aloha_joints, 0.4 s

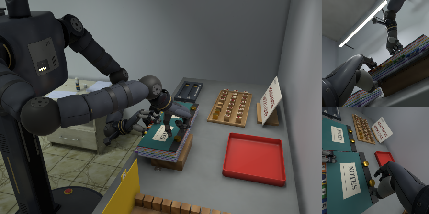R joints 75 23 -82 81 68 -54 14, 616 5 907, -1 1 -100, 69 73 0, 21, tips 15 22 124, 16 72 126, 7 44 75, -10 40 66, -21 39 60. L joints 29 32 -90 93 -88 -90 119, 502 113 848, 98 2 -18, -18 -1 -98, 35, tips 15 -21 124, 24 -71 125, 6 -71 125, -11 -43 55, -22 -42 51. Torso joints 684. Base. Camera 846 -816 1433, -29 84 -45, 95 32 -2
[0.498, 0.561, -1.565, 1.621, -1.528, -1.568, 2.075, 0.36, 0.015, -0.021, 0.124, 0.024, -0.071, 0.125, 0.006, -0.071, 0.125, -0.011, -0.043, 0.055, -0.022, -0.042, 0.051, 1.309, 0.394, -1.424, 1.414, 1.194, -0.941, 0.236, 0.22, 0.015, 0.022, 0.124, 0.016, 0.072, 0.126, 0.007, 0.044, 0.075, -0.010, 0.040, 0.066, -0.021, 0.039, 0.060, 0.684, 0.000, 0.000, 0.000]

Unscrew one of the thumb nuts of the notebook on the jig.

[0.496, 0.563, -1.565, 1.624, -1.523, -1.566, 2.076, 0.21, 0.020, -0.066, 0.104, 0.021, -0.050, 0.119, 0.006, -0.053, 0.118, -0.010, -0.044, 0.055, -0.022, -0.042, 0.051, 1.302, 0.339, -1.462, 1.490, 0.816, -1.143, 0.922, 0.20, 0.015, 0.022, 0.124, 0.015, 0.071, 0.125, 0.006, 0.044, 0.075, -0.010, 0.040, 0.066, -0.021, 0.039, 0.060, 0.685, 0.000, 0.000, 0.000]
